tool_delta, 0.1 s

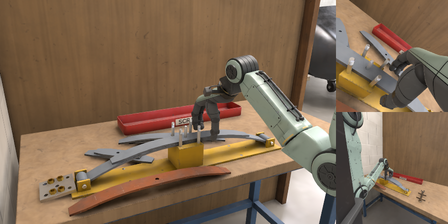R 126 406 902, -3 100 0, -40 -1 91, 74, tips 19 10 149, 31 102 150, 8 102 150, -14 48 79. Base. Camera 516, 0 35 94, 100 0 0

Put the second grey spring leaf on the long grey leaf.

R500500474500500500501t500500500i500500500m500500500r500500500 B500500500
